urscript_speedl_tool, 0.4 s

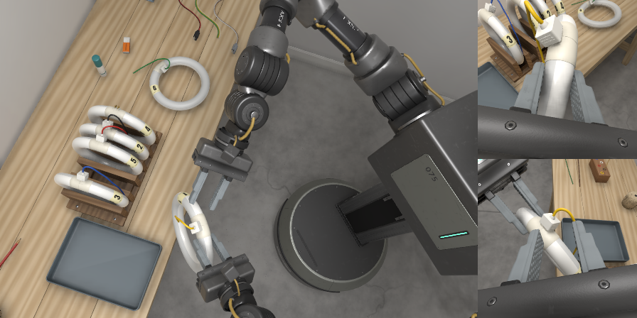R -6 754 157, -38 52 -77, -91 -36 21, 34. L 0 833 78, -45 45 77, 89 28 36, 30. Camera 1141, 9 95 31, 100 -9 0

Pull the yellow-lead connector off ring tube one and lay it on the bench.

speedl(in_tool([-0.002, -0.002, 0.159, -0.10, -0.18, 0.79]), a=5) # right
rq_move(182) # right
speedl(in_tool([-0.078, -0.036, 0.005, 0.27, -0.16, -1.11]), a=5) # left
rq_move(254) # left
